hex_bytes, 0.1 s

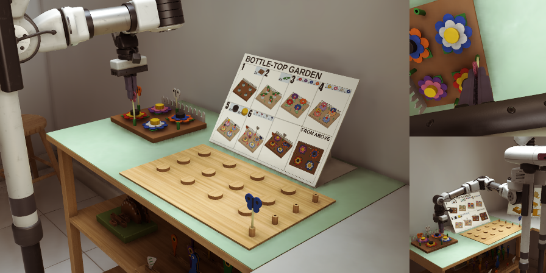R -238 473 1573, 5 100 -3, -77 2 -63, 3. Base. Camera 601, 0 37 93, 100 0 0

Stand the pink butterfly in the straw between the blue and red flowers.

7F87F87FA800800800FFF800800800
